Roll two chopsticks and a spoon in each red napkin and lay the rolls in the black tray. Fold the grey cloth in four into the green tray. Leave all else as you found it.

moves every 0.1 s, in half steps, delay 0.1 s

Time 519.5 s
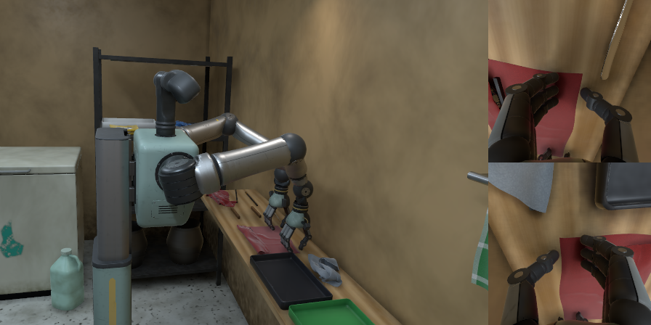C514 R561672623495600498405495470033t500474644i523525646m500525647r477525646e540565560 L546673677495600498595505531035t500527644i523475647m500474647r477475647e486568698

Rt500504499i500497499m500497499r500497499 Lt500495499i500503499m500503499r500503499
Rt500508498i500495499m500496499r500495499 Lt500491498i500504499m500505499r500505499
R494508495t500506499i500497499r500497499 Lt500493499m500503499r500503499
R491508496t500507499i500497500m500497500r500497500 L493506497t500493498i500503499m500504499r500503499e504496495
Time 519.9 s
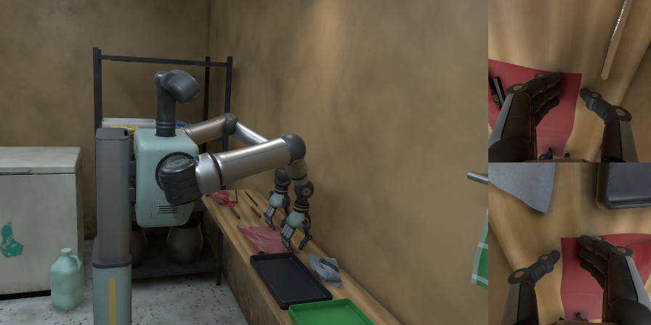C514 R561672623495600498405495470029t500476644i523522646m500523646r477523646e540565561 L547673677495600498595505531029t500524644i523477646m500478646r477478646e486568698

R491506496t500503500 L491504496t500497500i500502500m500502500r500502500
R489506495t500504500i500497500m500497500r500497500 L491504496t500495499i500503500m500503500r500503500
R489506495t500502500i500498500m500498500r500498500 L491504496499500502500t500498500i500502500m500501500r500502500
R489506495t500504500i500497500m500497500r500497500 L491504496t500496500i500503500m500503500r500503500
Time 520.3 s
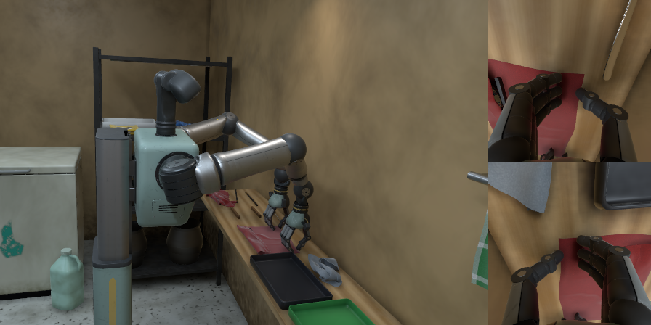C514 R560672622495600498405494470019t500482643i523519646m500519646r477519646e540565560 L545673676495600498595506531019t500518643i523481646m500481646r477481646e486567698

R487506494t500502500i500498500r500498500 L489504495t500496500i500503500m500503500r500503500
R487506494t500504500i500497500m500497500r500497500 L488504497i500503500r500503500
R489506495t500502500i500499500m500499500r500499500 L488502497t500496499i500503499m500503499r500503499
R489506495t500504500i500498500m500498500r500498500 L490502498t500496499i500503499m500503499r500503499
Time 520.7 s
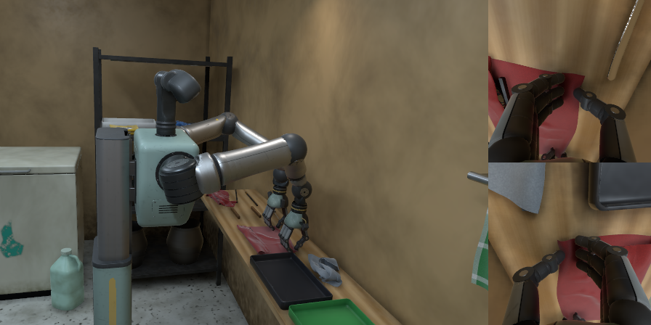C514 R558672622494600498405494470015t500484643i523517646m500517646r477517646e540565559 L544673676494600498595506531013t500515642i523484645m500484646r477484646e485567699

R489506495t500504499i500497499m500497499r500497499 L493502497i500503500m500503500r500503500
R491504496t500504499 L493502497
R491504496i500497500m500497500r500497500 Lt500498500m500502500r500502500
Rt500503500m500498500 L496502498t500497500i500501500m500502500r500502500
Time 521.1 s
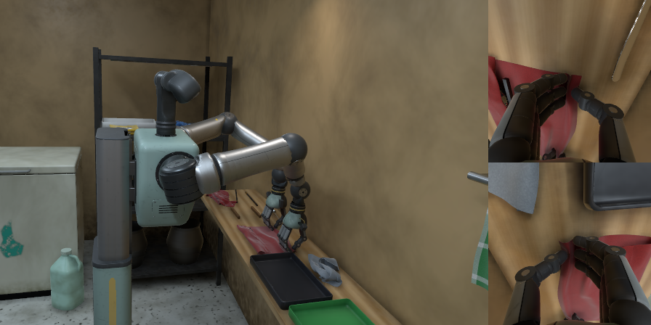C514 R557672621494600498405494469008t500488642i523514645m500514645r477514645e540565559 L543673675494600498595507531006t500511642i523488645m500488645r477487645e484567699

Li500501500r500502500
Rt500503500i500498500m500499500r500499500 Li500501500m500502500r500502500
Rm500498500r500498500 L497502496t500498500i500502500m500502500r500502500
Rt500502500i500498500 Lt500498500r500502500
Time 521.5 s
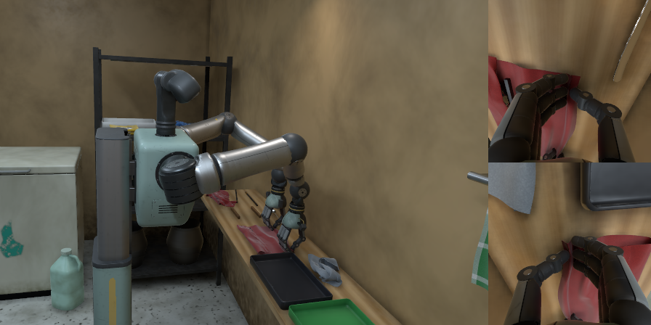C514 R556672621494600498405493469003t500491642i523511645m500512645r477512645e541565559 L542673675494600498595507531002t500509642i523489645m500490645r477489645e484567700

R499504497t500502500i500498500m500498500r500498500
Rm500498500r500498500 Lt500498500i500502500m500502500r500502500
Rt500502500i500498500m500498500
Rr500498500 Lt500498500m500502500r500502500
Rt500503499m500497500 Lt500498499i500501500
Ri500499500 Lt500497499i500502500m500503499
R499504497i500499500r500499500 Lr500501499
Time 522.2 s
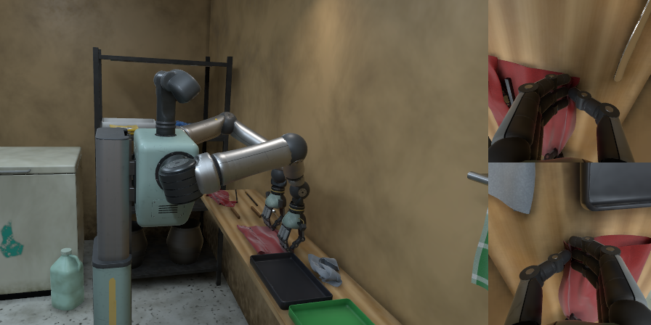C514 R556672621494600498405493469000t500493642i523508645m500510645r477508645e541565559 L542673675494600498595507531000t500507642i523492645m500491645r477493645e484567700

Rr500499500
Ri500499500 L498502499r500501500
hold
R499502497t500503499m500496499r500499500
R497498496 L496496498m500504499r500501500
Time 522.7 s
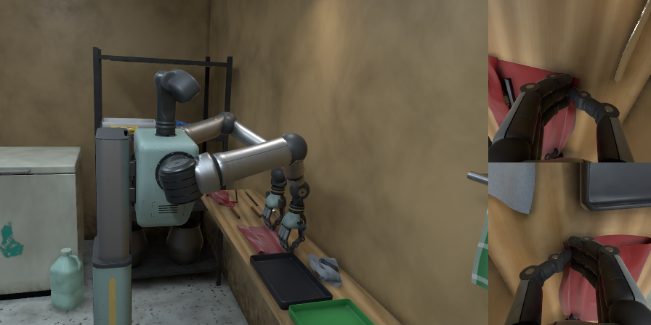C514 R556672621494600498405493469000t500493642i523507645m500510645r477507645e541565559 L542673675494600497595507531000t500506642i523494645m500491645r477494645e484567700

R495492496i500499500 L495490497t500497499
R495484497t500504499 L495484496
R493482497 L494482495i500501500
R493484497r500499500 L493484497
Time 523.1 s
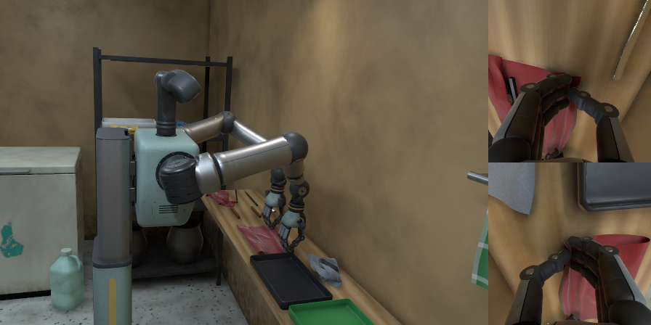C514 R555670621494600498405493469000t500493642i523506645m500510646r477506645e541562558 L541671675494600498595507531000t500505642i523494645m500492645r477494645e483565700

R495488497i500499500m500495499 L495488497r500501500
R497494496 Lt500497499m500504499
R497498496t500504498 L499498497t500503503i500499502m500501501r500499502
Ri500499500m500494498r500499500 Lt500502503i500501502m500503501r500501502
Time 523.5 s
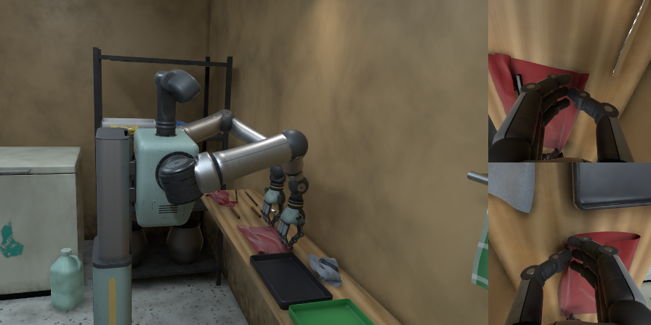C514 R555668621494600497405493470000t500493643i523505645m500510646r477506645e540561557 L540668675494600497595507531000t500505642i523494645m500491646r477495645e482565701

Lt500500502m500504500
Lm500505499
Rt500505498 Lt500500501i500499500m500502499r500499500
Lt500501500m500501499r500498500
L501500498t500505500i500494500m500497499r500494500
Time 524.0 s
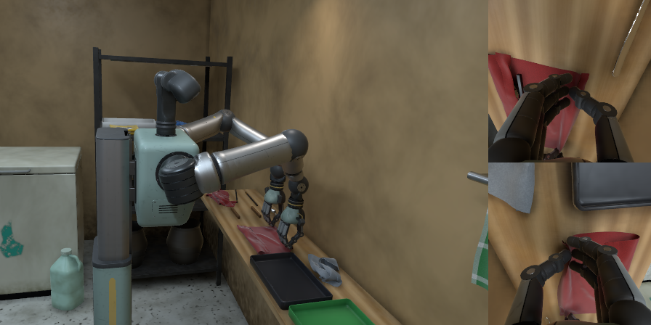C514 R555667621494600497405493470000t500494643i523505645m500510647r477505645e540561557 L541668675494600497595507531000t500508645i523495646m500492647r477495647e482565701

Lt500501500i500498500m500500499r500498500
L502502496t500504500i500496500m500497500r500496500
L502502496t500502500i500498500m500499500r500498500
L502502496501500498500t500505500i500495500m500495500r500495500
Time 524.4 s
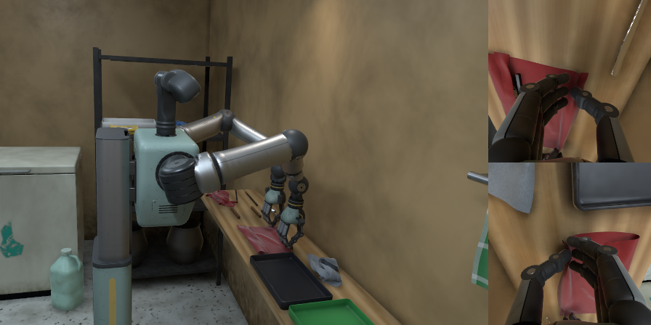C514 R555667621494600497405493470000t500494643i523505645m500510647r477505645e540561557 L541668674494600497595507531003t500511645i523490646m500490647r477491647e483565700

L502500496t500502500i500499500m500499500r500498500
L501500498t500504500i500496500m500496500r500496500
L503500499t500502500i500499500m500499500r500498500
L504502497t500505500i500495500m500495500r500495500
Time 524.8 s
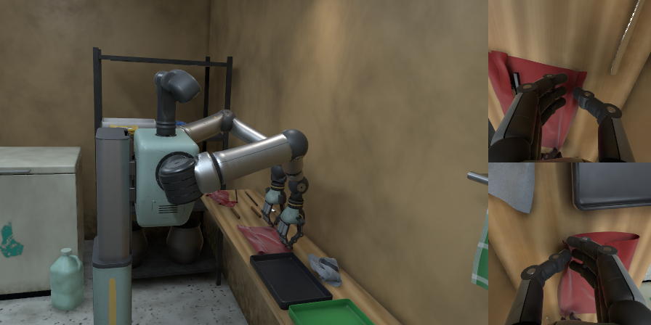C514 R555667621494600497405493470000t500494643i523505645m500510647r477505645e540561557 L542668674494600498595506531010t500515645i523487646m500487647r477487647e483565700

Lt500502500i500498500m500498500r500499500
L502502496501500498500t500504500i500496500m500496500r500496500
Lt500502500i500499500m500499500r500499500
L501502498t500505500i500496500m500496500r500495500
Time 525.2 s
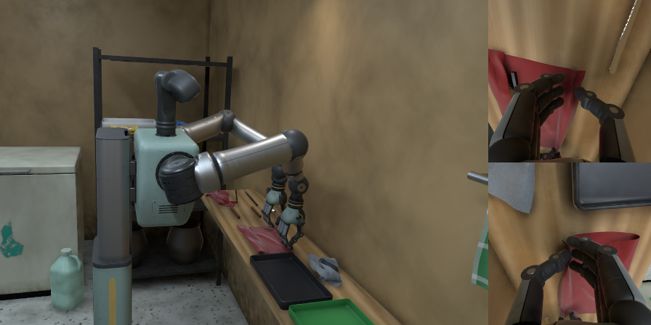C514 R555668621494600497405493470000t500494643i523505645m500510647r477505645e540561557 L543669674495600498595505531016t500518645i523484646m500484647r477484647e483565700

Lt500502500i500498500m500498500r500498500
Lt500504500i500495500m500495500r500496500
L499502497t500506500i500493500m500493500r500494500
Lt500510500i500491500m500491500r500491500
